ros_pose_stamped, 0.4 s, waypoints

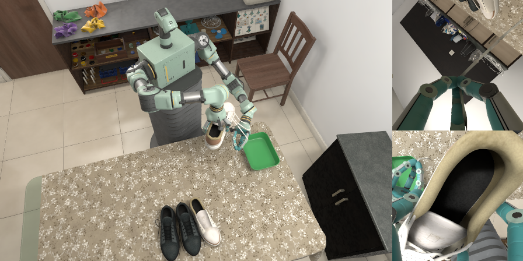R 532 -91 525, 0 -1 -100, -84 -54 1, 88, tips 0 -64 146, 39 32 150, -29 30 145. L 644 -11 360, 52 -84 -18, 11 27 -96, 0, tips 0 6 148, 4 -3 148, -6 -3 148. Base. Camera 994 -568 1564, -41 32 -85, 64 77 -1
right_pose: {position: {x: 0.5317, y: -0.0915, z: 0.5254}, orientation: {x: 0.877, y: -0.481, z: 0.002, w: 0.007}}
right_gripper: {position: 0.0876}
right_thumb: {thumb_x: 0.0000, thumb_y: -0.0637, thumb_z: 0.1464}
right_index: {index_x: 0.0385, index_y: 0.0319, index_z: 0.1498}
right_middle: {middle_x: -0.0289, middle_y: 0.0300, middle_z: 0.1453}
left_pose: {position: {x: 0.6437, y: -0.0110, z: 0.3602}, orientation: {x: -0.120, y: 0.758, z: -0.591, w: 0.248}}
left_gripper: {position: 0.0000}
left_thumb: {thumb_x: 0.0000, thumb_y: 0.0055, thumb_z: 0.1479}
left_index: {index_x: 0.0040, index_y: -0.0032, index_z: 0.1477}
left_middle: {middle_x: -0.0059, middle_y: -0.0033, middle_z: 0.1483}
base: {forward: 0.0000, left: 0.0000, turn_left: 0.000}

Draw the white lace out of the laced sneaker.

right_pose: {position: {x: 0.5315, y: -0.0916, z: 0.5269}, orientation: {x: 0.877, y: -0.481, z: 0.001, w: 0.005}}
right_gripper: {position: 0.0728}
right_thumb: {thumb_x: 0.0000, thumb_y: -0.0323, thumb_z: 0.1445}
right_index: {index_x: 0.0232, index_y: 0.0140, index_z: 0.1471}
right_middle: {middle_x: -0.0115, middle_y: 0.0066, middle_z: 0.1372}
left_pose: {position: {x: 0.6858, y: 0.0106, z: 0.4379}, orientation: {x: -0.399, y: 0.596, z: -0.697, w: -0.015}}
left_gripper: {position: 0.0414}
left_thumb: {thumb_x: 0.0000, thumb_y: -0.0224, thumb_z: 0.1287}
left_index: {index_x: -0.0277, index_y: 0.0165, index_z: 0.1181}
left_middle: {middle_x: 0.0273, middle_y: 0.0158, middle_z: 0.1178}
base: {forward: 0.0000, left: -0.0001, turn_left: 0.000}
